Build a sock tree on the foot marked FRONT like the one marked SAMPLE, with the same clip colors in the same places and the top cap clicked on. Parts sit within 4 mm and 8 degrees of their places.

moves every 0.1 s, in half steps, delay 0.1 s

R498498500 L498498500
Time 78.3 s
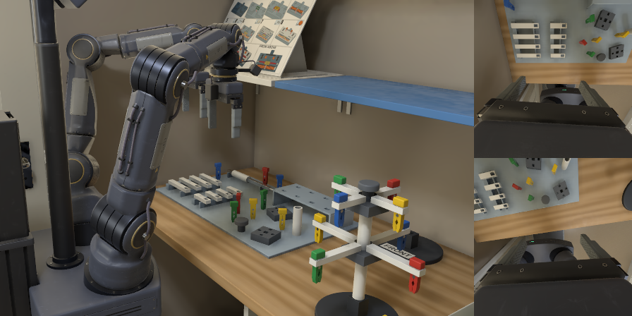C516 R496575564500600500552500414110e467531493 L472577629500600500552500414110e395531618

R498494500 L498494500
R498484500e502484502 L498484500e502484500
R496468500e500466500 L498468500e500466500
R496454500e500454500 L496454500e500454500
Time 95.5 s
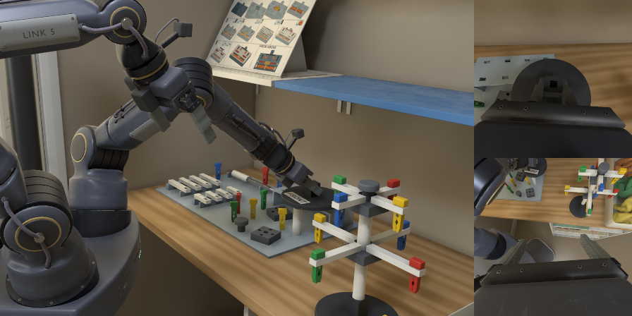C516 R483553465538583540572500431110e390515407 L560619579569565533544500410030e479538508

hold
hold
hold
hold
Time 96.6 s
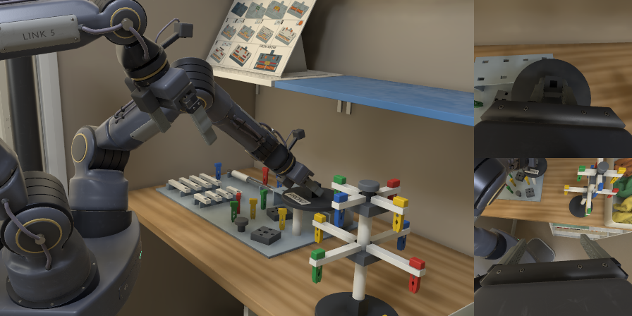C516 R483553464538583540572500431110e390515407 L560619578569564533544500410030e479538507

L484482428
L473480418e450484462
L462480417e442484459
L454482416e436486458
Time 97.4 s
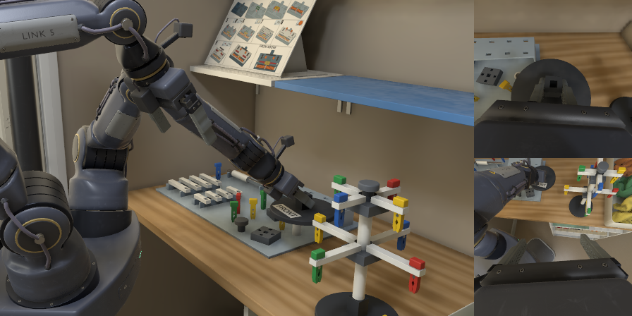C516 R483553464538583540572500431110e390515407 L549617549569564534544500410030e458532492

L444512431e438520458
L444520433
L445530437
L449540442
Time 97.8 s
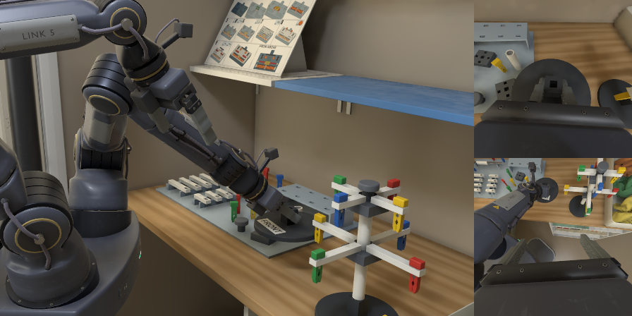C516 R483553464538583540572500431110e390515407 L538622534569564533544500410030e445535482

L452550448
L459554457
L468562468
L478562483
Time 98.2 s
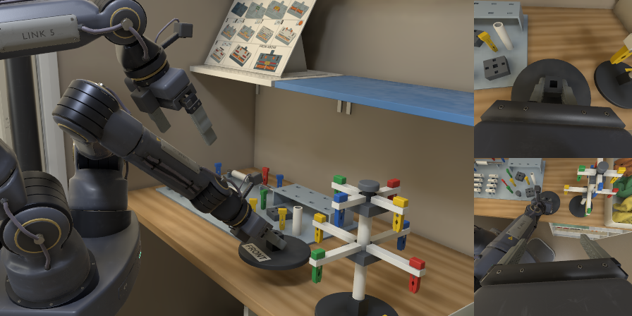C516 R483553464538583540572500431110e390515407 L529634522569564533544500410030e435547473

L487550494
L492528499
L494506501
hold
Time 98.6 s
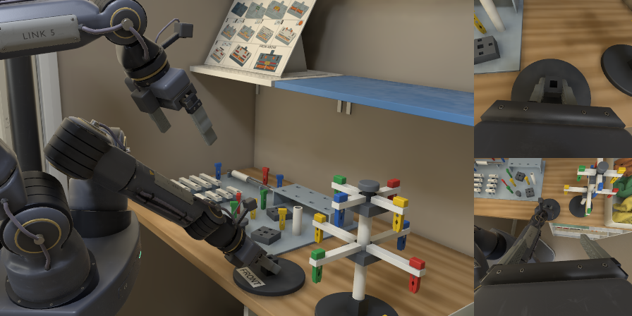C516 R483553464538583540572500431110e390514407 L527646520569564534544500410030e434561467

hold
hold
hold
Le507482507
hold
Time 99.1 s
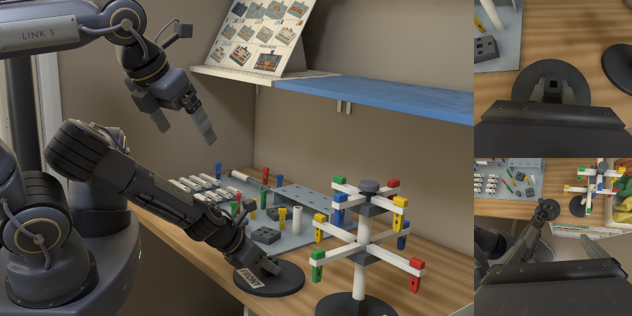C516 R483553464538583540572500431110e390515407 L527646520569564534544500410030e434561467

hold
L494494501500498500500
Le509480509
hold
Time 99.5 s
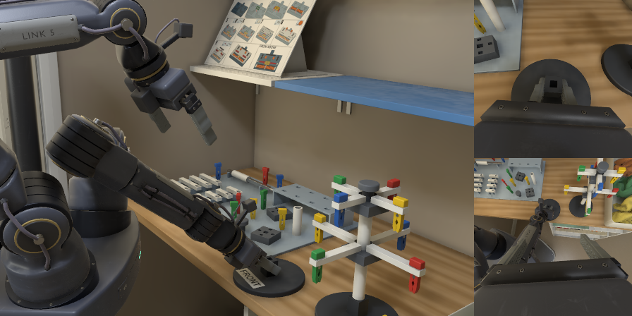C516 R483553464538583540572500431110e390515407 L527646520569564534544500410030e435559468

hold
Le509480509
hold
hold
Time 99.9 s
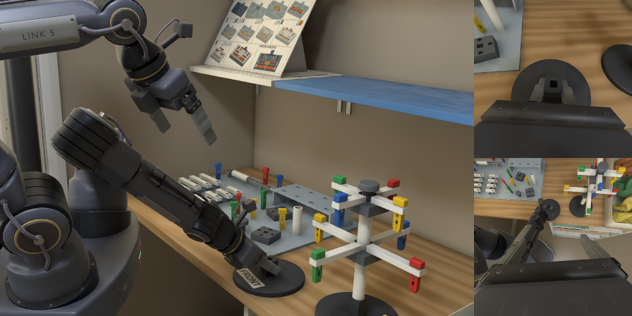C516 R483553464538583540572500431110e390515407 L527646520569564534544500410030e437557469

Le509482509
hold
Le513476512
hold
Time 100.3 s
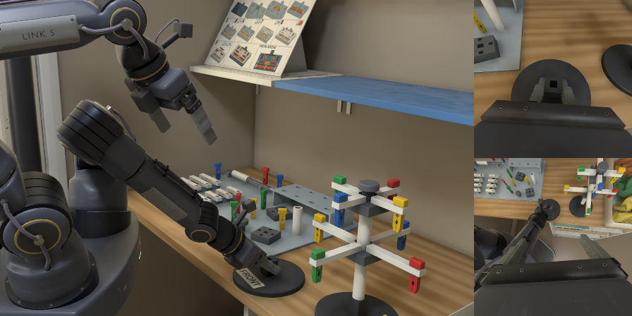C516 R483553464538583540572500431110e390515407 L527646520569563534544500410030e439554471

Le522468519
Le531460528
Le544448539
L496496502e556442553
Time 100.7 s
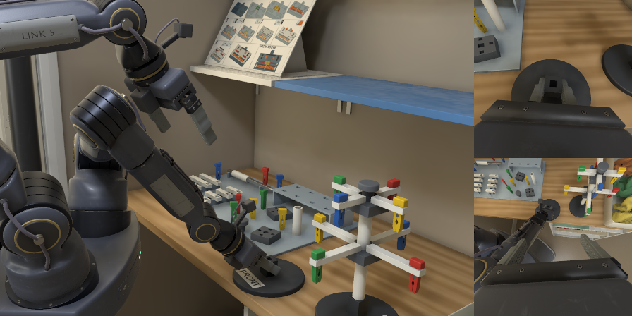C516 R483553464538583540572500431110e390515407 L527646520569563535545500410030e444548474

Le579444568
Le562462556
Le551472544
Le551472544
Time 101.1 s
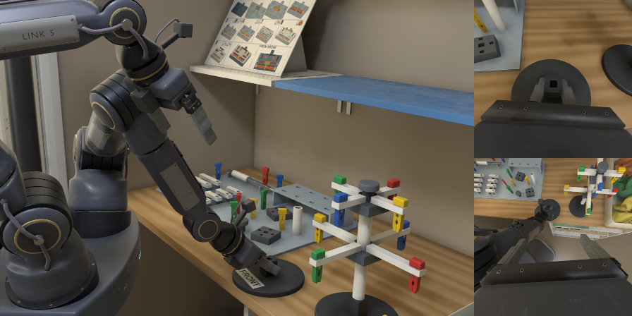C516 R483553464538583540572500431110e390515407 L527646520569563535545500411030e451541481

Le549472544
Le551472544
L498494502e527474529
Le551472544
L496490502500500498500e478506485
hold
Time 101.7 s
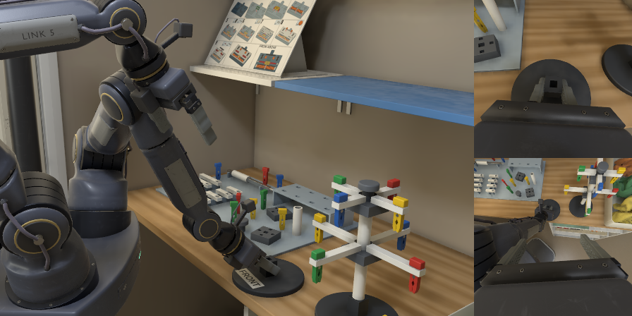C516 R483553464538583540572500431110e390515407 L527646520569563535545500411030e455539485

hold
hold
L496490502
hold
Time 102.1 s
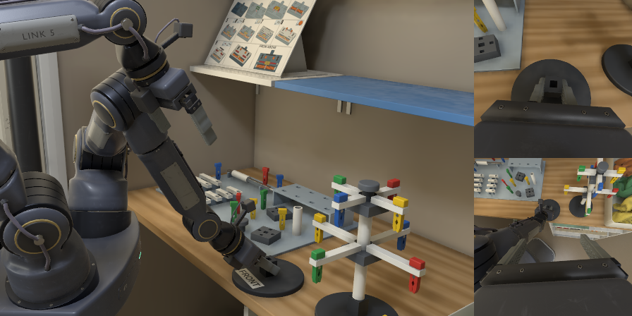C516 R483553464538583540572500431110e390515407 L527646520569564535545500411030e451541481

hold
hold
L494490501
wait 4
L500498502500500500518
hold
hold
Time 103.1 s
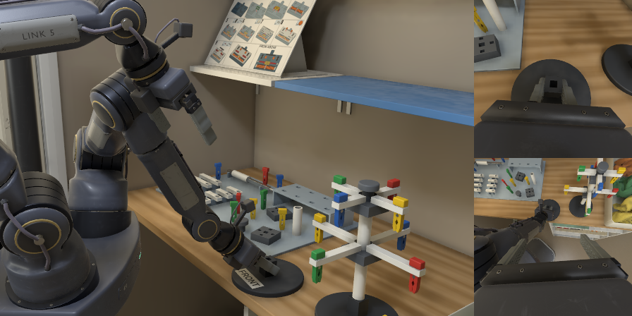C516 R483553464538583540572500431110e390515407 L526646520569563535545500411030e451541481

hold
hold
hold
L494488501500502502500
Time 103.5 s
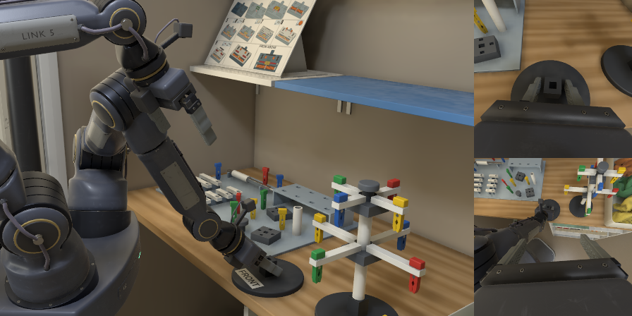C516 R483553464538583540572500431110e390515407 L527646519569563535545500411048e451541481

L490462501
L489442505498502502500
L494438513498502504500
L500446534497506508500
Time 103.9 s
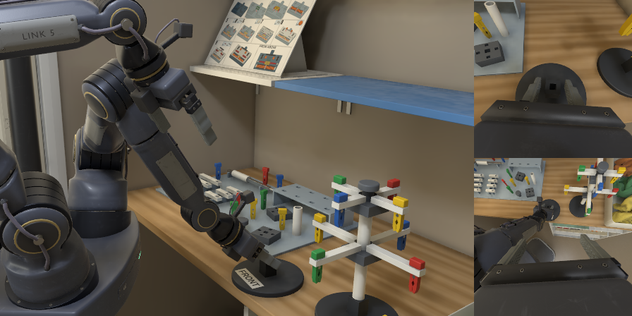C516 R483553464538583540572500431110e390515407 L526637520569564533543500410048e445533485

L507460557494514515500
L513472576491520521500
L516482586488532533500
L513490592487544545497
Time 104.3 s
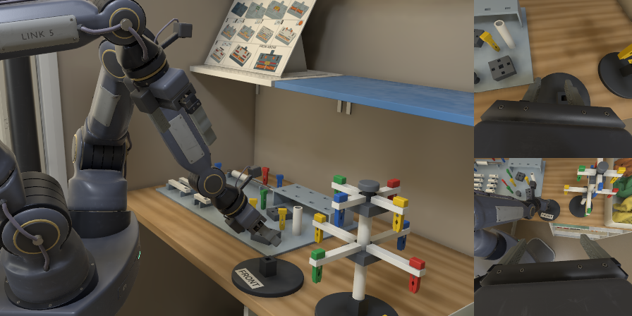C516 R483553464538583540572500431110e391515407 L527630530565572525535501406048e454519504

L512492606490552553500
L507494610496552554500
L503494611502552555500e536514587
L499496613505552557492e550530554
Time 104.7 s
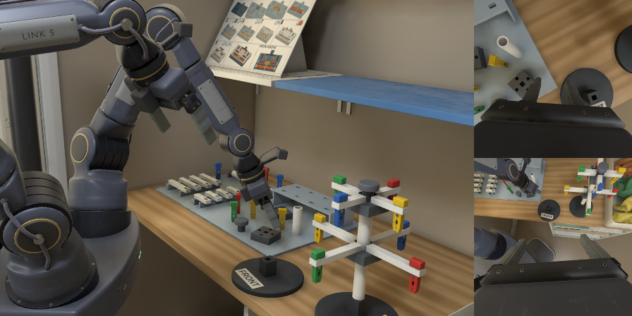C516 R483553464538583540572500431110e390515407 L530629553535594499497501400045e465511546

L494498616511552558500e564544534
L492498620516552554496e570554522
L492498620520552553500
L492496620526550549495
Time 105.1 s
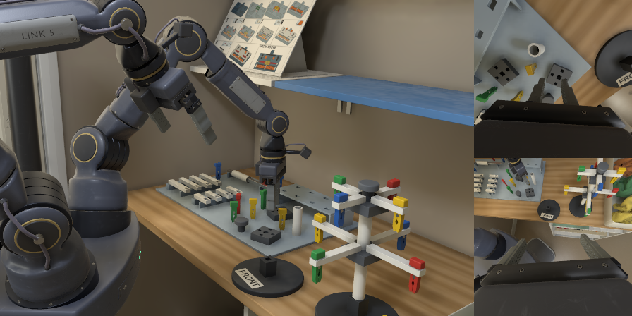C516 R483553464538583540572500431110e390515407 L530628574500600501464501407033e475518552

L491496624533550546500
L493494626535550542497
L494494634534546536500
L493494640529538528500e537554514
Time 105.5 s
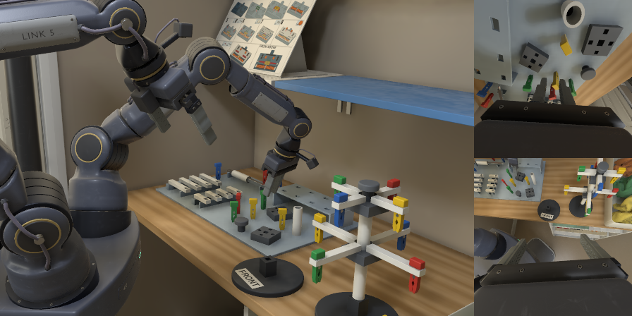C516 R483553464538583540572500431110e390515407 L528627600471592526433500426025e487531553

L491498640520524517500
L490500638
L487502639504504500500
L484504637
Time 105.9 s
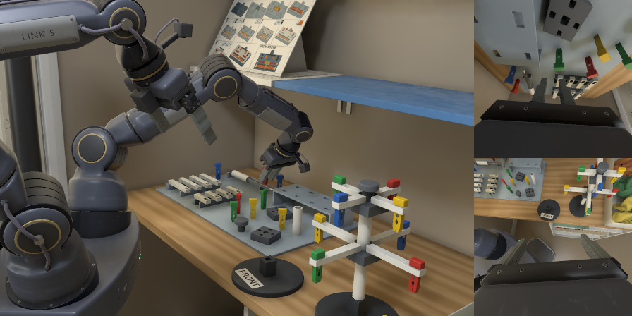C516 R483553464538583540572500431110e390515407 L527627629465582545420499440025e492541561

L480508637
L474512638
L473518622
L475522606
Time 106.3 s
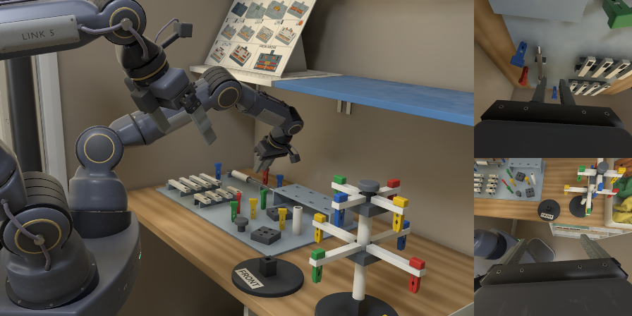C516 R483553464538583540572500431110e390515407 L522629660465582546420499441025e491553584

L480526580
L487528555
L495522528
L497514512
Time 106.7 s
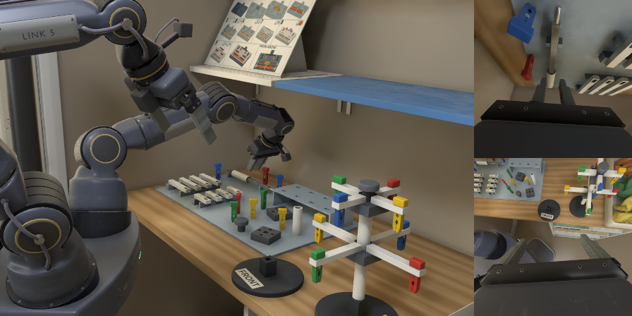C516 R483553465538583540572500431110e390515407 L519634675466582546420499441025e489562592

L500504502
hold
L498500500
hold
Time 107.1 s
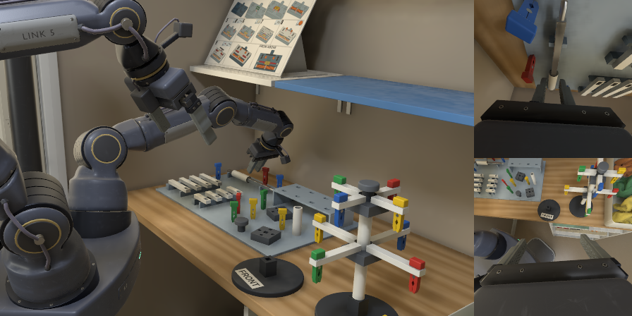C516 R483553465538583540572500431110e390515407 L519636676466582546419500441025e489564594

hold
hold
hold
L498500498
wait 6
L493514505
L489532511
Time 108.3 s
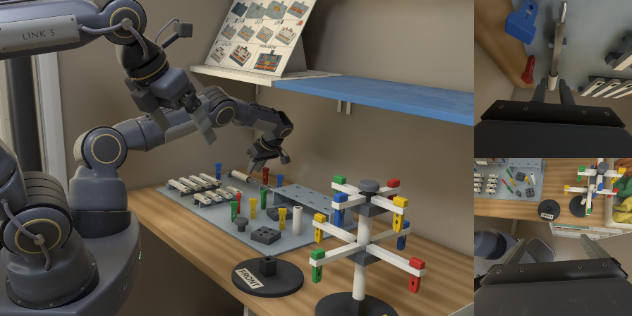C516 R483553465538583540572500431110e390515407 L519636676466582546419500441025e489564594

L487542510
L493540505
L496534502
L498524500500500500482
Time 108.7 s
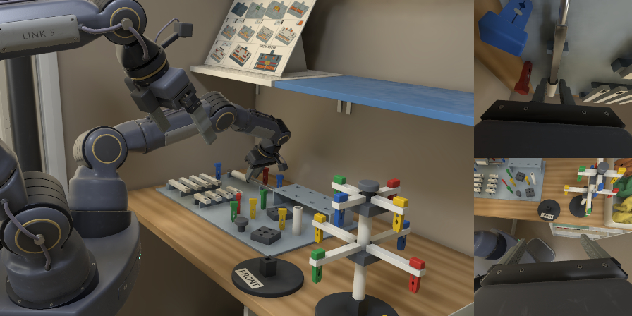C516 R483553465538583540572500431110e390515407 L517644678466582546419500441025e489569595

L498512500
hold
hold
hold
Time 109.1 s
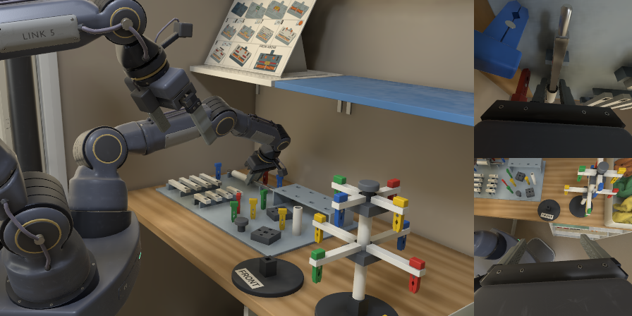C516 R483553465538583540572500431110e390515407 L517647678466582546419500441018e489571596

hold
L498494500
L498480498
L501462494
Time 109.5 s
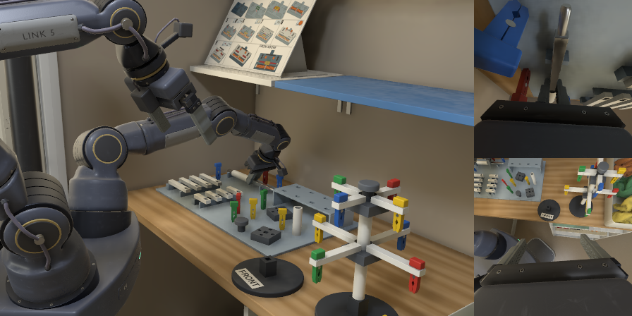C516 R483553465538583540572500431110e390515407 L517647678466582546419500441011e489571596

L503444476e508454471
L499434454
L487428422
L468434397
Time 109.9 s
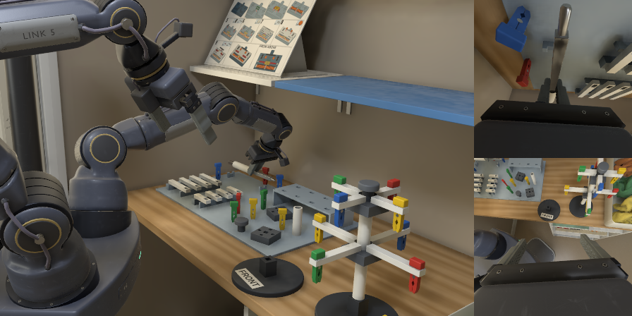C516 R483553465538583540572500431110e390515407 L518635672466582546419500441011e490561590

L456442378
L451452373
L453462372
L457468372e466426409
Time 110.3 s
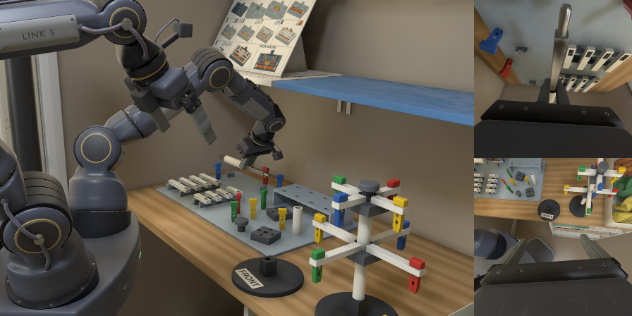C516 R483553464538583540572500431110e390515407 L509624647467582546419500441011e486536572

L463470367e463436409
L470470365498500500500e453440420
L478474362487502490500e434436446
L488476362474502483500e416432478
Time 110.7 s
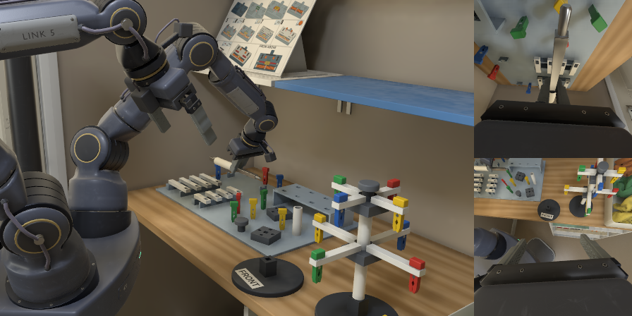C516 R483553464538583540572500431110e390515407 L503618619468583545419500442011e478521554

L498480363459504473500e399434516
L508480364448506466500e392442546
L516478363440508463500e394456560
L524476364438508462500
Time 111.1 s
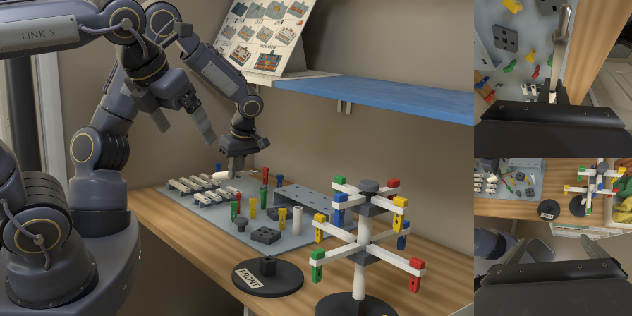C516 R483553464538583540572500431110e390515407 L503614590488598519417500445011e457507555

L532472363438508460500
L536468365438506462500
L542466366438508464500
L546464367436508464500
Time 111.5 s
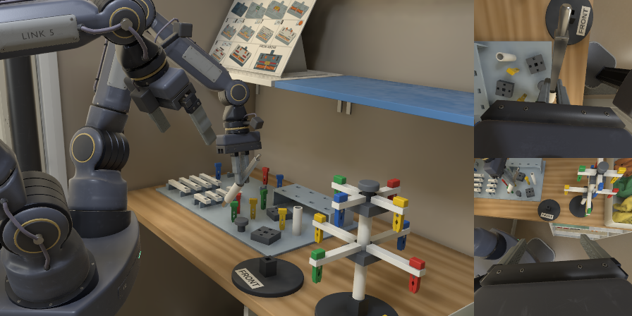C516 R483553464538583540572500431110e390515407 L511608558517594470413499450011e440504569

L549462373438508464500
L553460375438506466500
L552464383447504472500e551514498
L547470389458504479500e554514490
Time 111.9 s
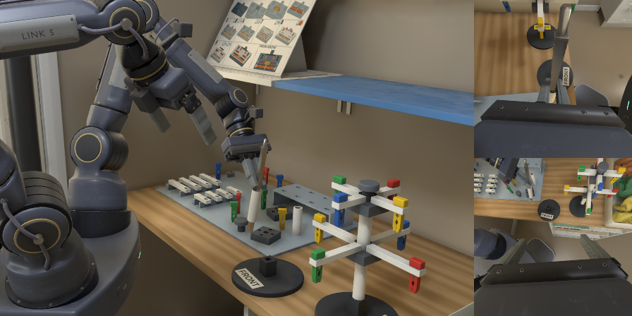C516 R483553464538583540572500431110e390515407 L521601532533568434411499454011e446506571

L529482411475502487500
L514494437489500493500
L502502464
L500506486
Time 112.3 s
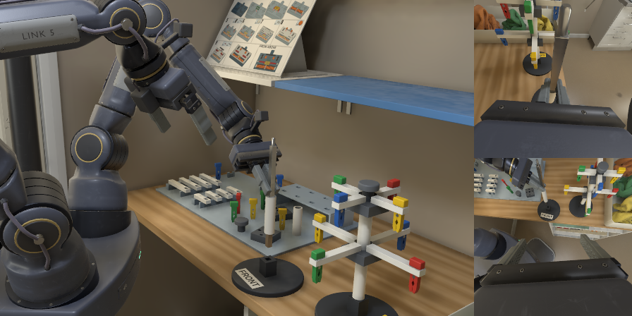C516 R483553464538583540572500431110e390515407 L525599518536558427410500456011e451507569

L498504498498500500500
hold
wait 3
L500500504
hold
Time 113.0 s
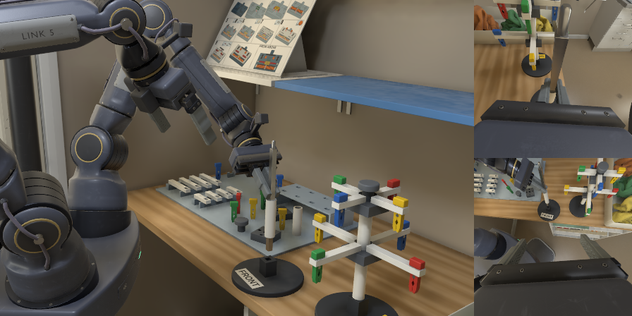C516 R483553464538583540572500431110e390515407 L525600517536558427410500455011e452508569

hold
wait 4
L496500502
L494504501
L494508501
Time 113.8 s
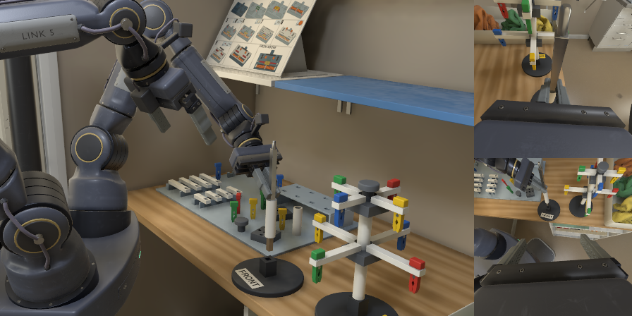C516 R483553464538583540572500431110e390515407 L525600517536558427410500455011e452508569

L496510502498500498500
L496512502
L496512502
L498510502
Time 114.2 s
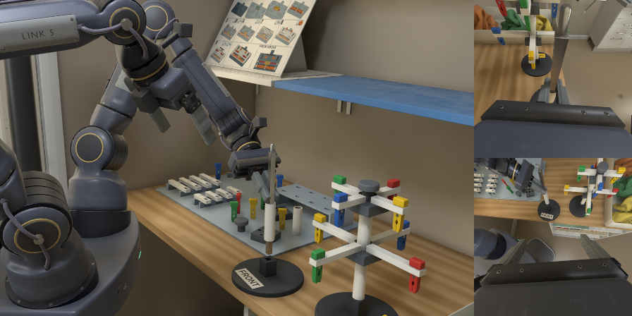C516 R483553464538583540572500431110e390515407 L524602517537557426410500456011e454509570

L498510502
L498510502
L498510502
L498510502
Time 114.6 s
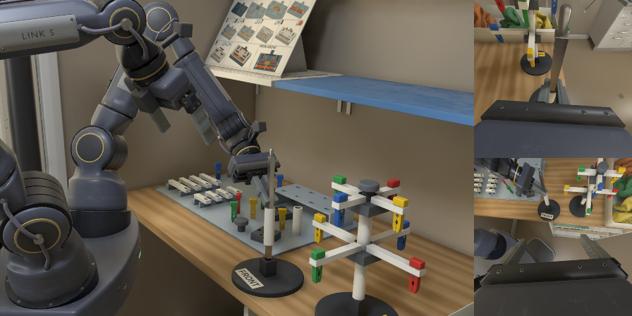C516 R483553464538583540572500431110e390515407 L524605517537557426410500455011e456510570

L498510502
L498508502
L498504502
hold
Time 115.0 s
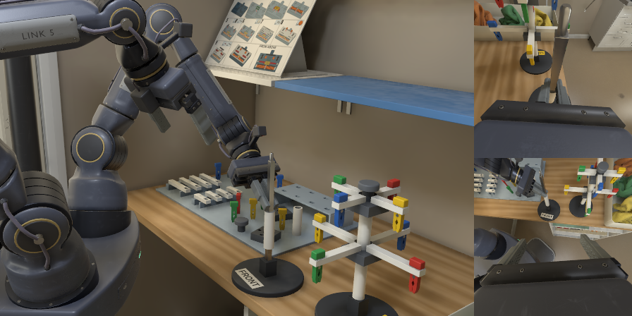C516 R483553464538583540572500431110e390515407 L524607517537557426410500456011e458511570

hold
hold
L498516502
L498532502
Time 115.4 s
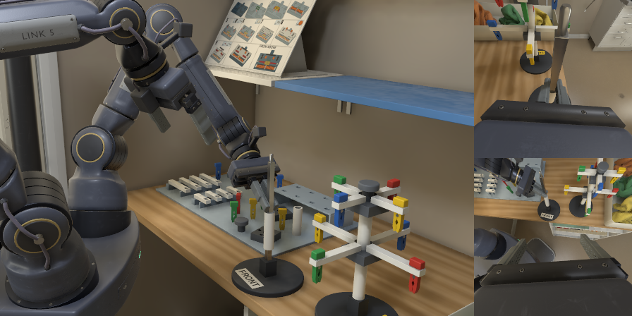C516 R483553464538583540572500431110e390515407 L524609517537557426410500455011e459511570

L500534502
L498526502500500500510
L498514502
hold
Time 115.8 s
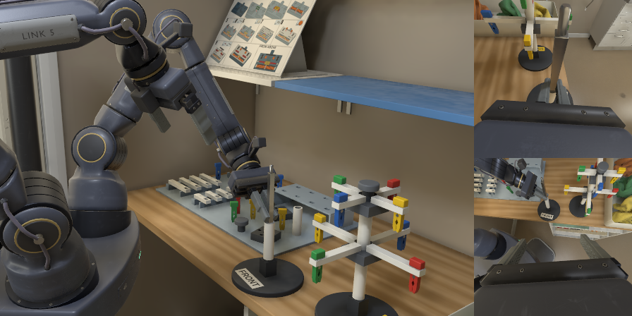C516 R483553464538583540572500431110e390515407 L524614517537557426410500455011e463514570

hold
L495496505
L487484521
L481472540
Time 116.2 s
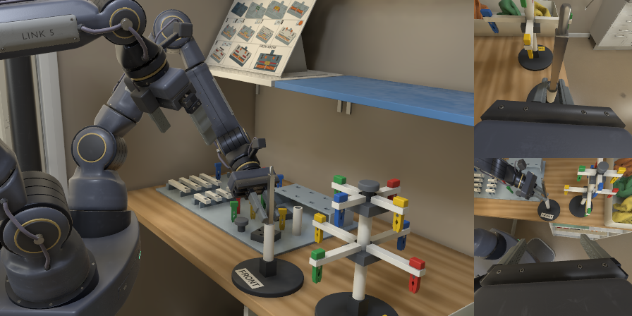C516 R483553464538583540572500431110e390515407 L524614517537557426410500456021e463514570

L479476558502498500500
L482494568504494502523
L491524592511480507500
L499550613519466512540e495502507
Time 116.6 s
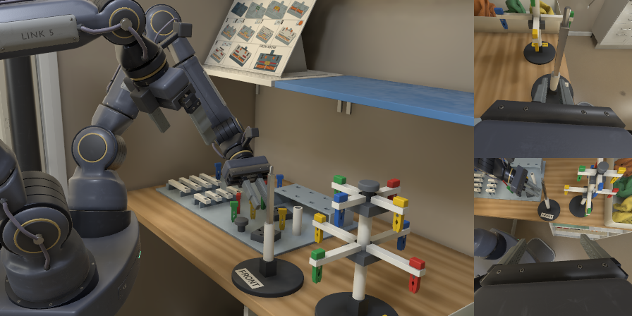C516 R483553464538583540572500431110e390515407 L521612532540560431413500450022e455511574

L503566625522458517540e509506505
L506572622522458519539e524514505
L511572612520460518500
L515570596516468516500
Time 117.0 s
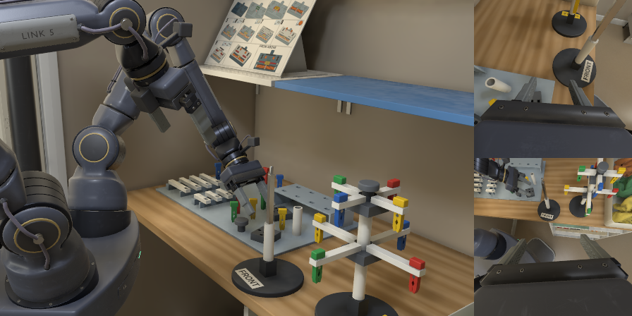C516 R483553464538583540572500431110e390515407 L522625554548573452429500429073e457512575

L516554568509480509500
L515540542504490502500
L512522522502496500500
L507512511
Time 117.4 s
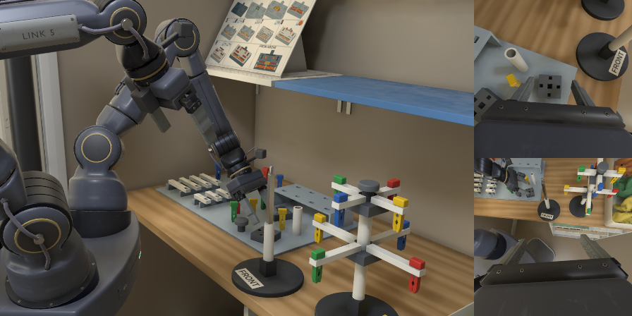C516 R483553464538583540572500431110e390515407 L525636567549579462439500420076e465518577

L502504502
hold
hold
hold
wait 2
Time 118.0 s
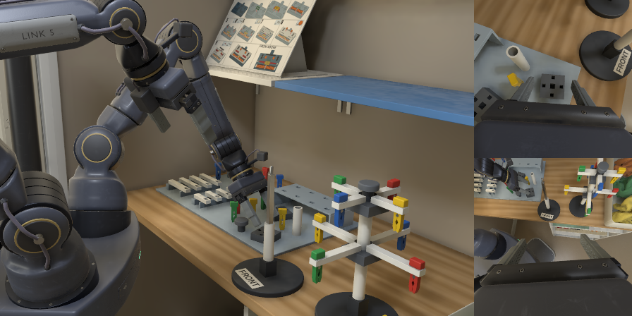C516 R483553464538583540572500431110e390515407 L526637568549579463439500420076e467519578

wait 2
L498526502
L496550500
L496558502
L498542502500500500475
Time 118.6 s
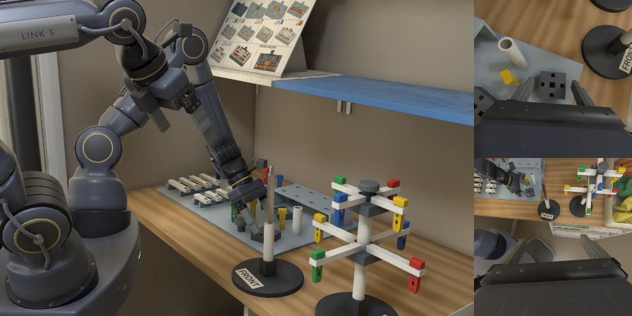C516 R483553464538583540572500431110e390515407 L526643567549579463439500421076e470523579

L498524502
hold
hold
hold
